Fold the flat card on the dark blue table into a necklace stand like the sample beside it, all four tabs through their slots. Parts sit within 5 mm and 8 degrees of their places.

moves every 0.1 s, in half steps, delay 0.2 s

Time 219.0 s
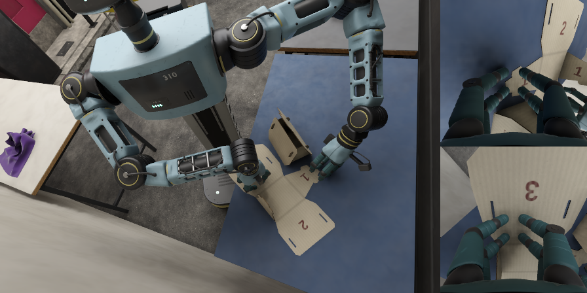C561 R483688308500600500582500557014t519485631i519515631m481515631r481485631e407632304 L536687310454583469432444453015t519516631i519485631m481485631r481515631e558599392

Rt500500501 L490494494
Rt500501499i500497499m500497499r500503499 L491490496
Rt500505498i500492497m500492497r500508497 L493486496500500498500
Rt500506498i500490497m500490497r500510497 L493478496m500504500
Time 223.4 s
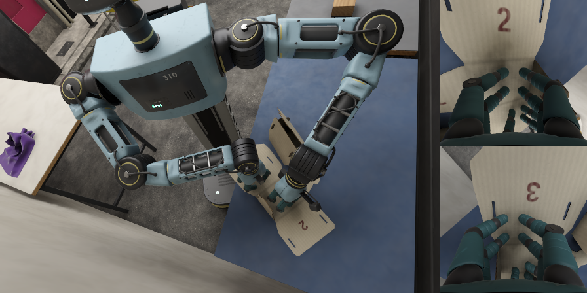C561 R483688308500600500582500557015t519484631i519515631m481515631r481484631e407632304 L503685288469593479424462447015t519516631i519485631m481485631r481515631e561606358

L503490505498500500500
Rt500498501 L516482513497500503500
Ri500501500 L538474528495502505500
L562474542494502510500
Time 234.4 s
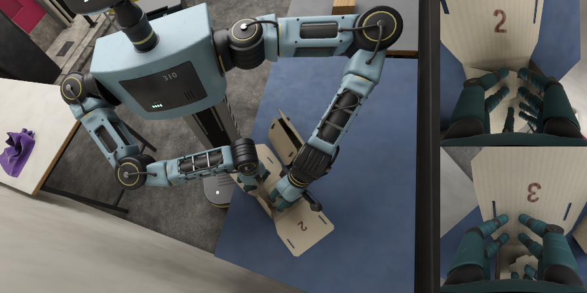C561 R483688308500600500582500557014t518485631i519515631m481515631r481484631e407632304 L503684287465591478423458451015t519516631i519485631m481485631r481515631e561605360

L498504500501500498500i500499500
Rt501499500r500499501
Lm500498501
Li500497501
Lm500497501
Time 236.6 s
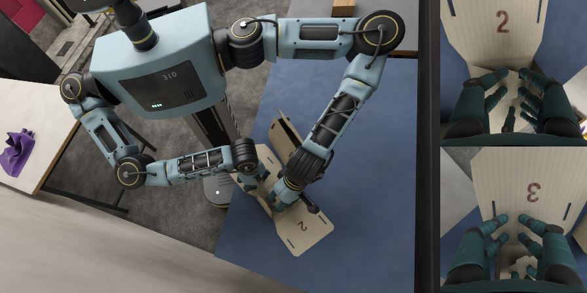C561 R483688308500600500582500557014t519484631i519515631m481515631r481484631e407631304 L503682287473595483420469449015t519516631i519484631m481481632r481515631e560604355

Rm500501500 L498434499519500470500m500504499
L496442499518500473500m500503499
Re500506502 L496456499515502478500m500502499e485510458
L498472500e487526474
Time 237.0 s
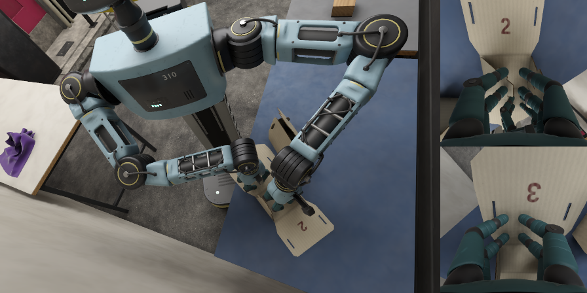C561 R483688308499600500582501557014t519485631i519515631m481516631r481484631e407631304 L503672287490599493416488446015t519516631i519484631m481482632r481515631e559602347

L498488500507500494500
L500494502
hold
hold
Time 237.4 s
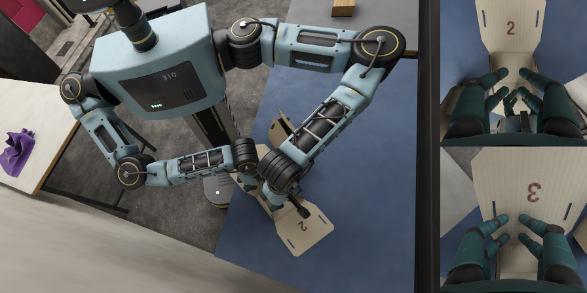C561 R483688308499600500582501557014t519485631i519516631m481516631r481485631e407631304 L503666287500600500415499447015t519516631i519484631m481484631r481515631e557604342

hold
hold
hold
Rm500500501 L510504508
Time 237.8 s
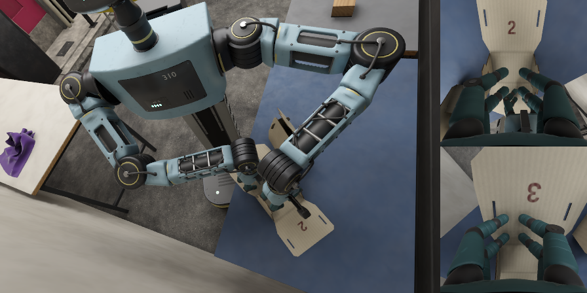C561 R483688308499600500582501557014t519485631i519516631m481516631r481485631e407631304 L503665288500600500416500446015t519516631i519484631m481484631r481515631e556604342

Rt499498501i500501501 L525510516
L535512524
L537512526
L528508520
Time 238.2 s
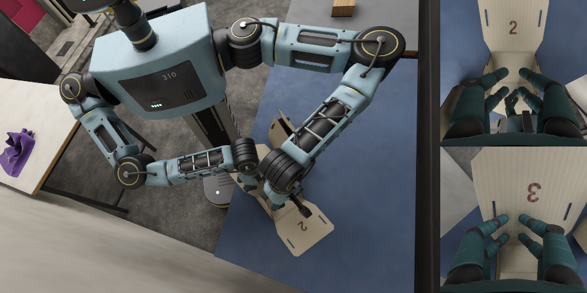C561 R483688308499600500582501557014t519485631i519515631m481515631r481484631e407631304 L505666288500600500416500446015t519516631i519484631m481484631r481515631e557604344

Rt500498500 L517504512
Rm500501500 L508502506
hold
L493500496
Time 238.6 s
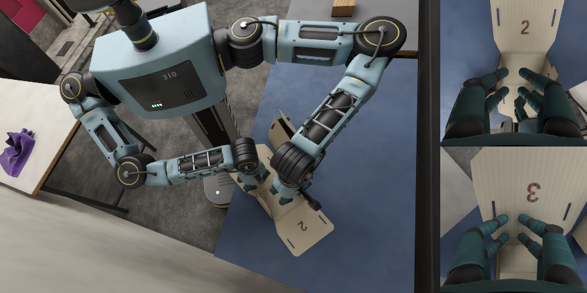C561 R483688308500600500582501557014t518484631i519515631m481515631r481484631e407631304 L510668292500600500416500446015t519516631i519484631m481484631r481515631e559604350

Ri500502501r500500501 L483500490
Rt500499501i500503501r500501501 L468500481
L461500475
L453500470498500499500e480534453
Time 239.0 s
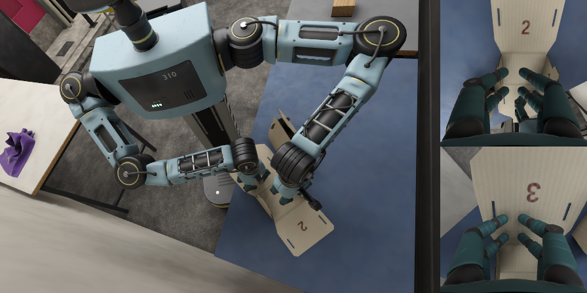C561 R483688308500600500582500557015t518484631i519515631m481515631r481484631e407631304 L510668291500600500416500446015t519516631i519484631m481484631r481515631e559604349

Rm500501500 L453498470e471580458
L459500475e470598470
L468500481e470590479
L479502489e476560485
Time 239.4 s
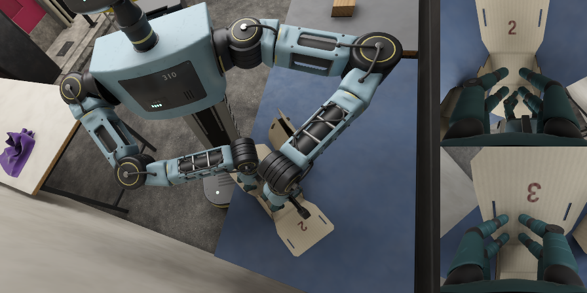C561 R483688308500600500582500557014t518485631i519515631m481516631r481485631e407632304 L503668287501600500415500447015t519516631i519484631m481484631r481515631e556609341

L486500493500500500500e483536490
L491500496
L498498499
L509496504
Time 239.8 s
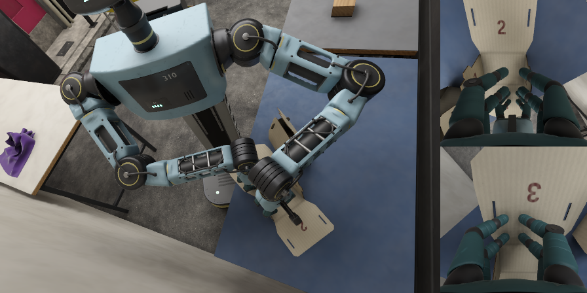C561 R483688308500600500582501557014t518485631i519515631m481516631r481485631e407632304 L498668284500600500416500446015t519516631i519484631m481484631r481515631e551621338

L523490511
Rr500500501 L535486516
Rr500500501 L540484519
Rr500500501 L529488515
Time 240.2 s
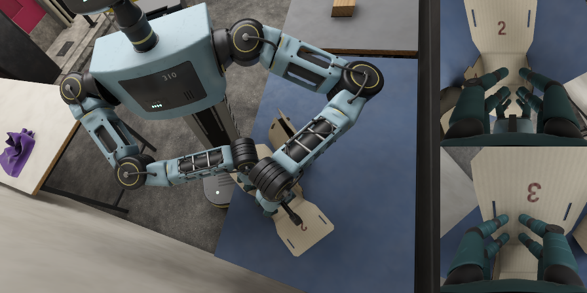C561 R483688308500600500582501557014t518485631i519516631m481516631r481485631e407631304 L499667284500600500416500446015t519516631i519484631m481484631r481515631e552621339

Rr500500501 L515494509
Rr500499500
Rr500500499
Rt501498500r500500499
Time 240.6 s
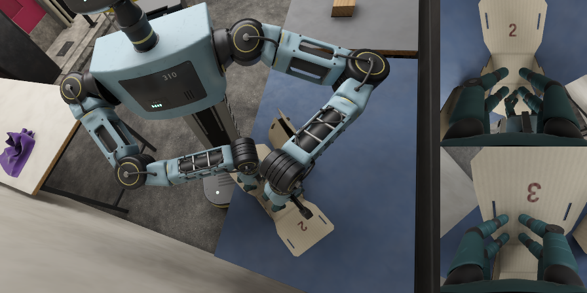C561 R483688308500600499582501557014t518485631i519515631m481516631r481484631e407631304 L505665287500600500416500446015t519516631i519484631m481484631r481515631e555618344

Rr500500501
Ri500503501m500500501r500500501 L501498498500502500500
L504496493502510501500
Rt500499501 L515494484505522505500
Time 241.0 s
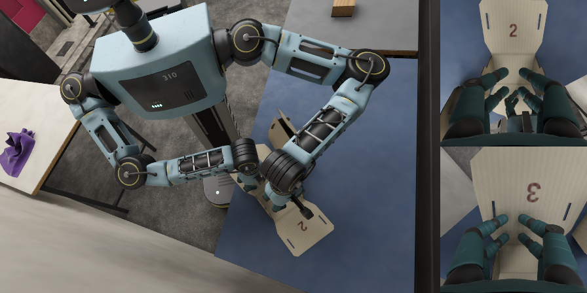C561 R483688308500600500582500557015t519484631i519515631m481515631r481484631e407632304 L505665287500600500416500446015t519516631i519484631m481484631r481515631e555618344

L524494471510538508500
Ri500504501 L531494461513552511500
Rt500499501 L538494453514562515500
L539496451513566517500
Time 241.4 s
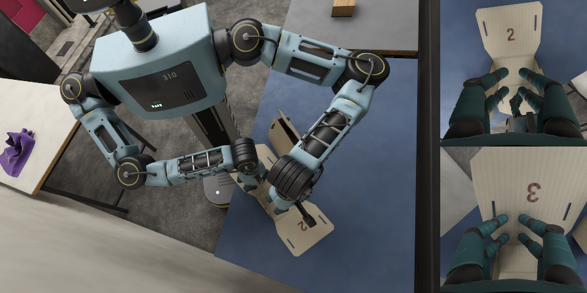C561 R483688308500600500582500557015t519484631i519515631m481515631r481484631e407632304 L508664284497600504409499459015t519516631i519484631m481484631r481515631e554618343

L541500450511566518500
Rm500501500 L541506450509566520500
L542512452507566521500
L540518453508566523500
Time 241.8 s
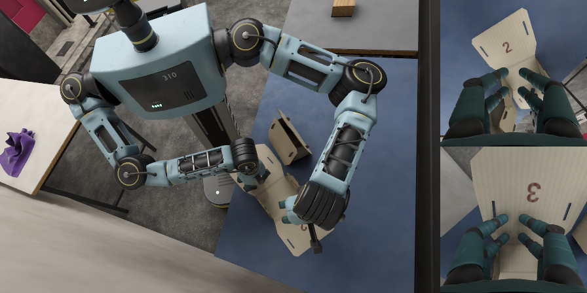C561 R483688308500600500582500557016t519484631i519516631m481515631r481485631e407632304 L514664276491599514401491495015t519516631i519484631m481484631r481515631e552619337

L538526455506566523500
Rt499499501i500502501 L534532456504566526500
L531540461503564528500
L526546465503562530500
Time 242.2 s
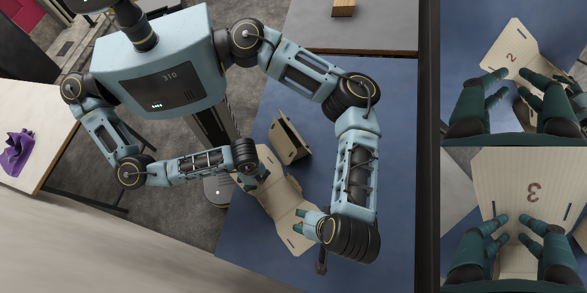C561 R483688308500600500582501557016t519484631i519516631m481516631r481485631e407632304 L521667268484596524408477531015t519516631i519484631m481484631r481515631e547620330

L523552469503562530500
Rm500500501 L518552475501558529500
Ri500501501 L514546480500550525500
L509536487499538519500
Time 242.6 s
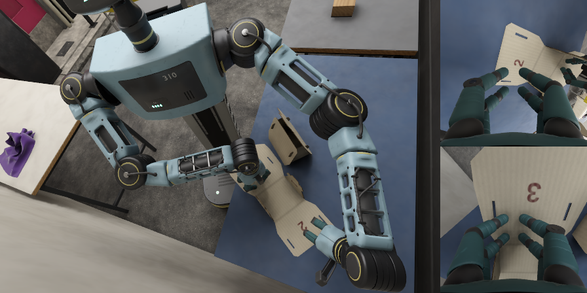C561 R483688308499600500582501557015t519485631i519516631m481516631r481485631e407632304 L525675262477591534430460560015t519516631i519484631m481484631r481515631e538621321

L504526493497526513500
Ri500501501 L501516498498516509500
Rr500499501
hold
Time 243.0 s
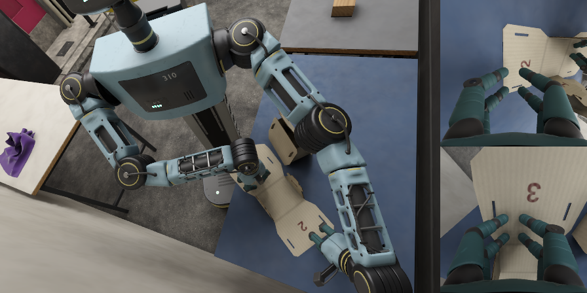C561 R483688308500600500582500557015t519484631i519516631m481515631r481485631e407632304 L527681260474588539450453573015t519516631i519484631m481484631r481515631e529620313

hold
hold
L497514503
R498516499 L496528507
Rm500501501 L494536508
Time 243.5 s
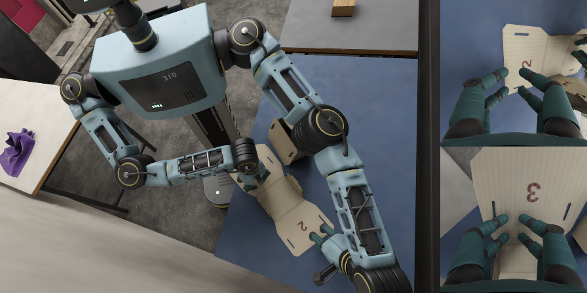C561 R483688308500600500582500557015t518484631i519516631m481515631r481485631e407632304 L527681259474588539452453574015t519516631i519484631m481484631r481515631e527620312

Rm500501500 L494532510
L494522508
Rm500502500 L494512510
L493506512i500499500
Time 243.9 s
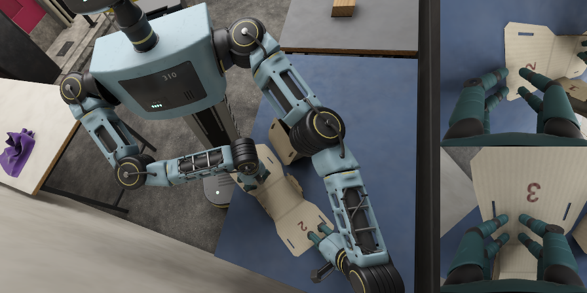C561 R483688308500600500582500557015t518484631i519516631m481515631r481485631e407632304 L526687261474588540452453574015t519516631i519484631m481484631r481515631e526622312

L493504512
Rr500499500 L493502512
L494498510
Ri500500501 L494494510
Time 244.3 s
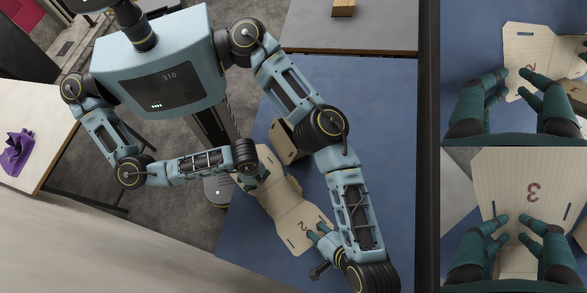C561 R483688308500600500582500557015t518485631i519516631m481516631r481485631e407631304 L526687261475589539452454575016t519516631i519484631m481484631r481515631e528623314

Rm500501500 L496488507
L496478507m500503500
Ri500500501 L494468508i500504499
Ri500501500m500500501r500499501 L493458512i500505499m500506499e523486511
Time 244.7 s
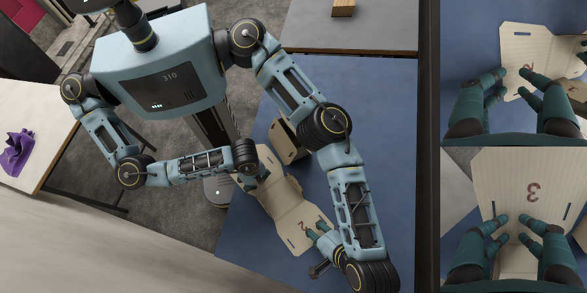C561 R483688308499600501582500557015t518484631i519516631m481516631r481485631e407632304 L525686262475589539452454574019t519516631i519481632m481481632r481515631e530624316

Ri500501500 L489452515i500506499
Ri500501500 L486446520i500508498m500508498
Ri500500501 L482444527m500509498
Ri500500501 L477444533505502503500i500510497m500511497e531488523
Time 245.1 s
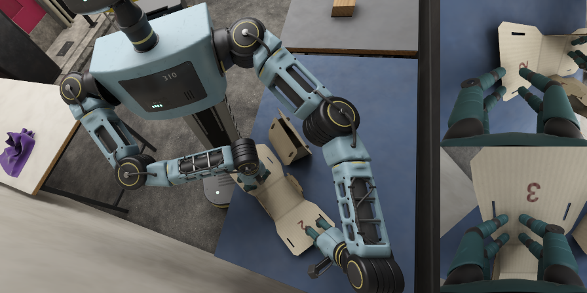C561 R483688308500600500582500557015t518484631i519516631m481516631r481485631e407631304 L525679263475589539452454575020t519516631i519480632m481479633r481515631e534622318

Ri500500501 L475446539510502508500i500510497e527482518
Ri500501500r500499501 L470450545519500512500i500511497m500512496e518478508
Rt500501500i500501500 L467456548527500518500i500511497m500512497e510474499
L464466552534500522500m500510497e504470491
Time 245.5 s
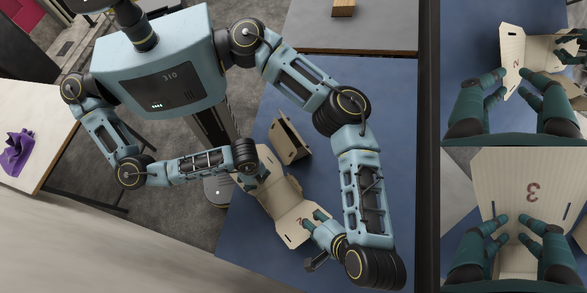C561 R483688308500600500582500557015t518484631i519515631m481516631r481484631e407631304 L522669267474588540453452574018t519516631i519482631m481482632r481515631e540619322

R498516499 L464476552540500527500e498458484
L467482550544500528500i500498502m500498502e488456478
Rm500499500 L473482542542500529500i500494502m500493503e481450474
L477486539537498524500i500493502m500492503e483462475
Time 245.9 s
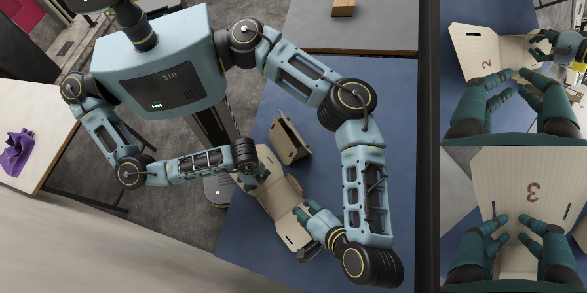C561 R483688308500600500582500557015t518484631i519516631m481516631r481485631e407632304 L516663276465575555460434564008t519516631i519492629m481493628r481515631e541614321

L478492536530498519500e487470483
Ri500499500 L480498534520498514500e499482494
L479502532e507484504
L480508528505500503500
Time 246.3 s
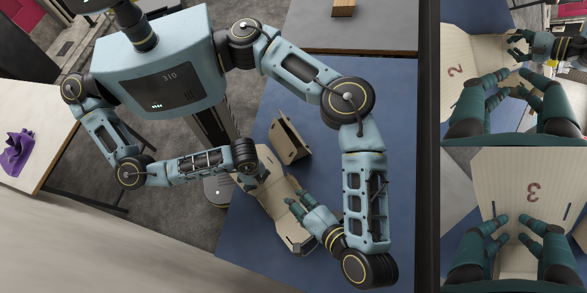C561 R483688308500600500582500557015t518484631i519516631m481516631r481485631e407632304 L512660283456557569469418548014t519516631i519486631m481486631r481515631e539607318

L484512525
L488518519
Rm500498500 L491524513
L494524508
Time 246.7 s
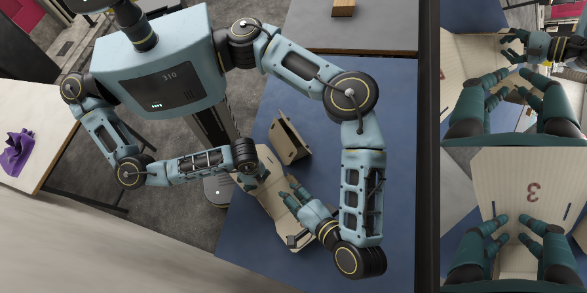C561 R483688308500600500582500557015t519484631i519516631m481516631r481485631e407632304 L509662287454554571471416545014t519516631i519485631m481485631r481515631e541605319

L495524505
L495520505
L497516505498500499500
Rr500498501
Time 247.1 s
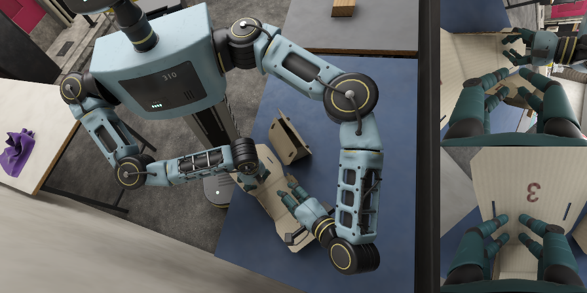C561 R483688308500600500582500557015t519484631i519516631m481516631r481485631e407632304 L508666289454554571471416545015t519516631i519485631m481485631r481515631e541606320

L500502500
hold
L500498498500500500500
hold
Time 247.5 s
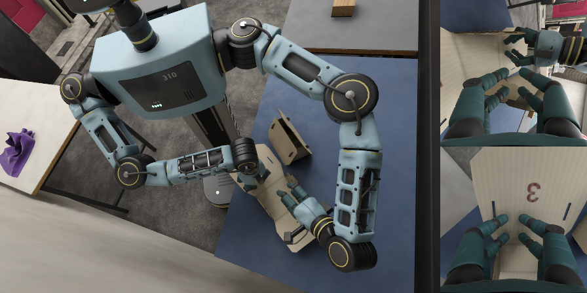C561 R483688308500600500582500557015t519484631i519516631m481516631r481485631e407632304 L508667289455555570471416546015t519516631i519485631m481485631r481515631e542607320

Rr500498500
hold
Rm500497500
L501496498498500499500
L508488490490500494500
L515480478481500488500
L526472463470500481500
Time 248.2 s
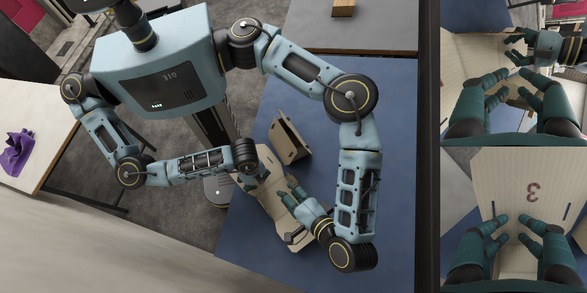C561 R483688308500600500582500557015t519484631i519515631m481516631r481484631e407632304 L508667289455555570471416546015t519516631i519485631m481485631r481515631e541607320

Rt500502500r500499501 L532474449465500476500
L542480436462498472500
L546494429460500473500
L547510426460500473500e490476492
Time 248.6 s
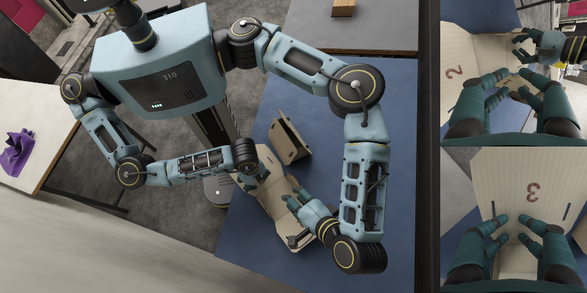C561 R483688308500600500582500557015t519484631i519515631m481515631r481484631e407632304 L512663283460568562463427557015t519516631i519485631m481485631r481515631e543602322

L546526431461500475500
Rm500498499r500500501 L542540436466500478500
L534548446475500484500
L527556458485500489500
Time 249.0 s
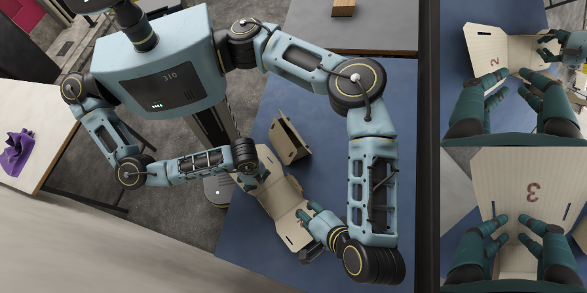C561 R483688308500600500582500557015t519484631i519515631m481516631r481484631e407632304 L520665271471585544454447571015t519516631i519485631m481485631r481515631e542598320

Rm500499500 L519558470495500497500
Rm500501501 L512554483505500503500
L504544493515500509500
L498530500519500512500
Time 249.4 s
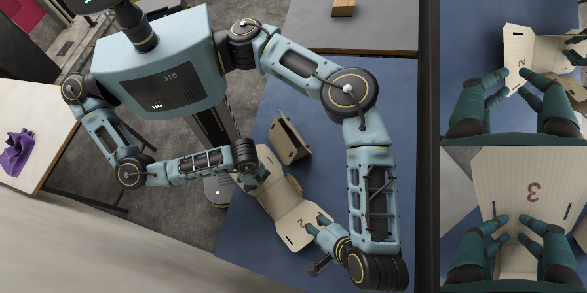C561 R483688308500600500582500557015t519485631i519516631m481514630r481485631e407632304 L525673263477591535450459576015t519516631i519485631m481485631r481515631e539602317

Rm500502500r500498501 L492518510517500512500
L486510518
Ri500498500 L482492525
L482470527502502501500
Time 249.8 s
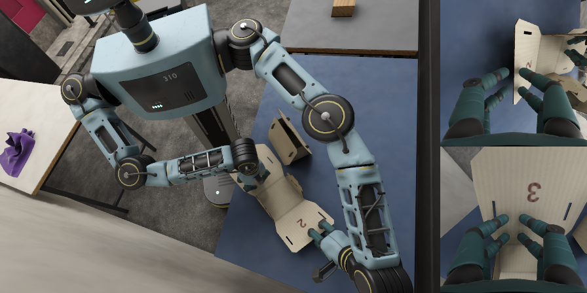C561 R483688308500600500582500557015t519485631i519516631m481514631r481485631e407632304 L526679262472586543453449572015t519516631i519485631m481485631r481515631e530610311

L479448532505502505500
L475436539510500508500e535458524
Ri500498500 L469434547517500512500e528466520
L464438554527500518500
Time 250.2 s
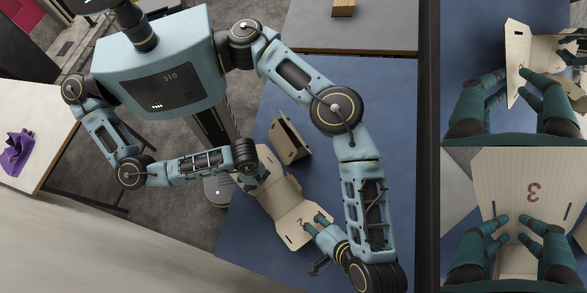C561 R483688308499600500582501557015t519485631i519516631m481515631r481485631e407632304 L523676266471584545455446571015t519516631i519485631m481485631r481515631e535606314

L461450559534500522500
L459462560537500524500
Rt501500500i500497500 L461476557537500524500
L464486554532500521500
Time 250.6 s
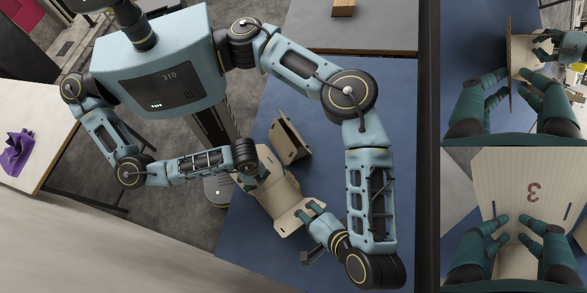C561 R483688308499600500582500557015t519485631i519516631m481516631r481485631e407631304 L517665275464575555460434563015t519516631i519485631m481485631r481515631e540602318

Rr500497501 L469496547527500518500
L475502539519500512500
Rr500498501 L479508530512500507500
Rt500501500 L485516522t500497499
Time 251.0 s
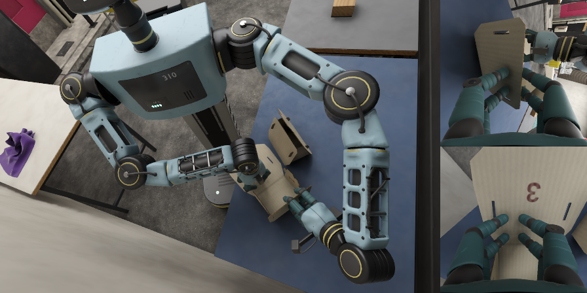C561 R483688308500600500582500557015t519485631i519515631m481516631r481484631e407631304 L511662284456559568468419550015t519516631i519485631m481484631r481516632e541605319

L489522515i500503500r500496498
Rm500500501 L494524510t500497499m500504499
L495522505t500498499
Rt499501501 L495520505m500503499
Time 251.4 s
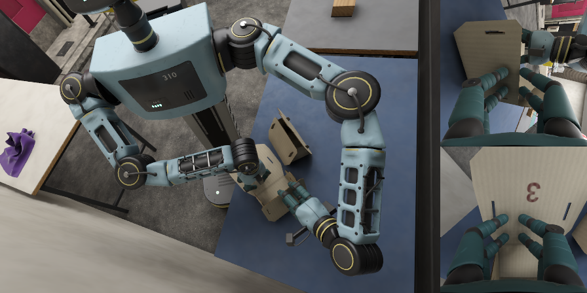C561 R483688308500600500582500557014t519484631i519515631m481516631r481484631e407631304 L509664289455554571471416545016t519516631i519484631m481483632r481517632e542606321

Rr500499502 L497514503m500501500
L499508502498500499500t500499500i500499500
Ri500499500 Lm500499500r500499500
Ri500501500 L497504503m500498500
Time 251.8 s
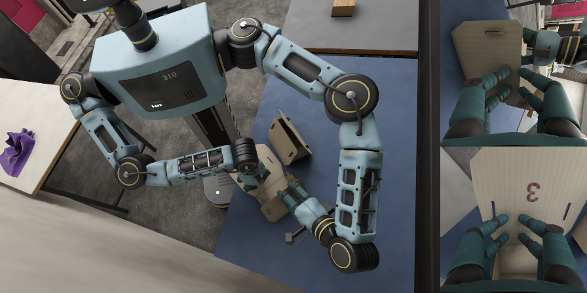C561 R483688308500600500582500557014t519485631i519515631m481515631r481484631e407631304 L508666289454554571471416545014t519516631i519486631m481486631r481516631e542608320

Ri500502500r500498501 L497504503500500500500i500498501m500498501
Rt500499500 Lt500497500m500498501r500498500
Li500498501m500498501
Li500497501
R498514499502500500500r500498501 Lm500497501r500497500
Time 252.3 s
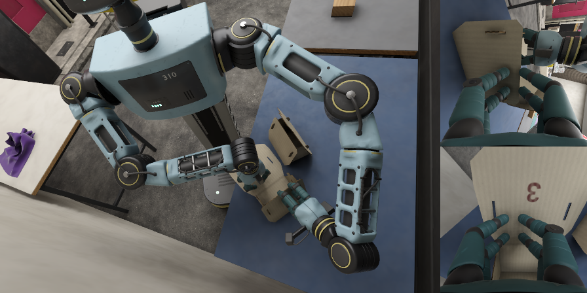C561 R483688308500600499582500557013t519485631i519515631m481516631r481485631e407631304 L508667289454554570471416546014t519516631i519485631m481486631r481517631e542608320

R492504502507498496500
R485490508512496491500i500501500
R465470523522490482500
R440454540532486473500 Lm500499501
R417452554539482467500m500500499r500500499 Lt500496499i500501500m500501500r500496499
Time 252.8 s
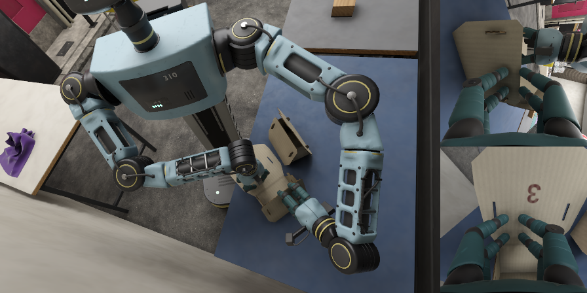C561 R482688309503600503581496558014t519485631i519515631m481516632r481484632e405632304 L509667289454554571471416546017t519517632i519483631m481484631r481517632e542608320

R403464564543480465500r500501499 Lr500495499
R398482569542480463500 Lt500496498
R397500575542480461500 Lm500502499
R402522578541480459500 Lr500495498
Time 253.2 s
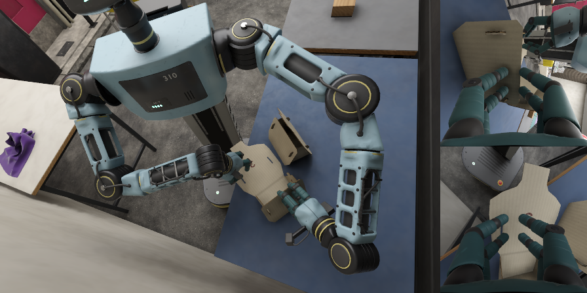C561 R470681318520595525572469562015t519485631i519516631m481516631r481484631e386638300 L508667289454554571471416546017t519516632i519484632m481483632r481517632e542608321

R412540578541480457500 Lt500496499i500501499m500502499
R441558579538482455500 Li500502499m500501500r500495498
R478566576537484458500
R514550564525490469500
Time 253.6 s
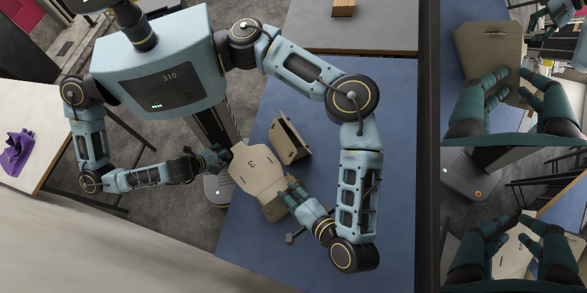C561 R455684332537579549554439558015t519485631i519516631m481516631r481484631e361646308 L508667289454554570471416546016t519515631i519483631m481484631r481516631e542608321

R537526550 Lr500495499
R542500537 Li500500501
R534484527
R518470516e519496485 Li500499500
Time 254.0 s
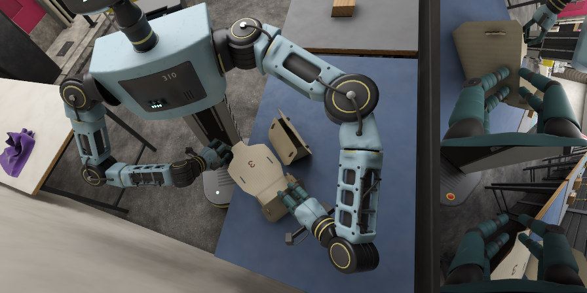C561 R457691342546564561539424552015t519484631i519516631m481516631r481484631e355653318 L508667289454554571471416546014t519515631i519485631m481484631r481516631e542608321

R508458506 Li500499500
R504440499500502500500 Lt500497500
R505424495502506500500
R511406487502512500500 Lr500494498
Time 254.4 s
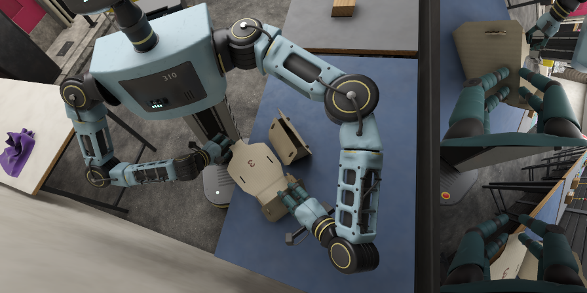C561 R461686345546565561539424552015t519484631i519516631m481516631r481484631e359653317 L508667289454554571471416546015t519515631i519485631m481485631r481516631e542608321

R515394480500518500500 Lm500499500
R527386468500522500500r500501500
R535386460500522500500 Lt500496499
R545392449502524500500
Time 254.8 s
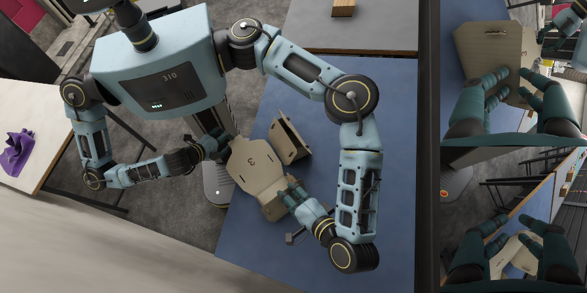C561 R463671342551565557543424548015t519484631i519516631m481516631r481484631e360650313 L508667289454554571471416546015t519516632i519485631m481485631r481516631e542608321

R553400441501524498500
R561410431501524498500r500502499
R568420425500524498500
R572432416500524498500 Lt500496498
